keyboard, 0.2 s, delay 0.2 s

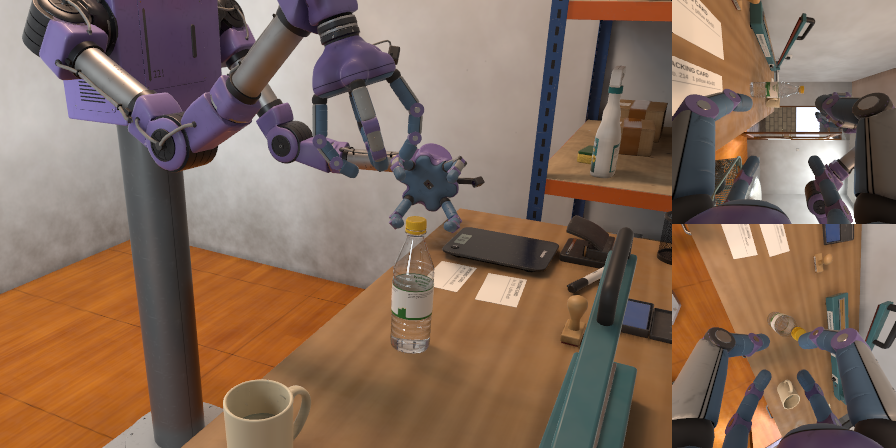R 64 231 912, 31 93 -18, 0 -19 -98, 64, tips 0 -41 179, 42 0 179, 0 42 178, -42 0 179. L 183 390 1195, -19 2 -98, 69 -71 -14, 123, tips 0 71 179, 71 0 179, 0 -71 179, -71 0 179. Camera 530, 0 35 94, 100 0 0

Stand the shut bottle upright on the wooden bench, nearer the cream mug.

esc
